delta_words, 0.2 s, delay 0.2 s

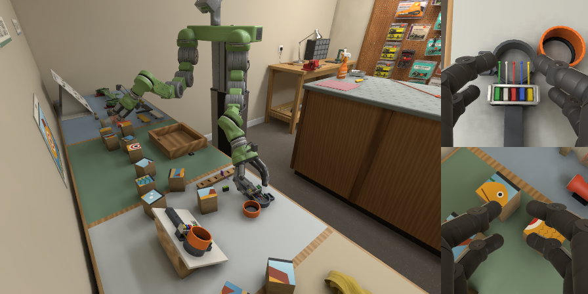R -519 406 1036, -69 70 14, 20 0 98, 22, tips 18 -19 147, 18 19 147, -18 20 146, -18 -20 146. L 125 501 592, 36 71 -61, -86 0 -51, 34, tips 18 25 146, 18 -25 147, -18 -44 147, -18 45 147. Base. Camera 1430, 0 50 87, 100 0 0

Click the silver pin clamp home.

R right 0 open 1t500500500i500500500m500501500r500499500 L left 9 down 5 away 17 tipaway 6 tipleft 4 close 1t500500500i500500500m500499501r500500500 B500500500
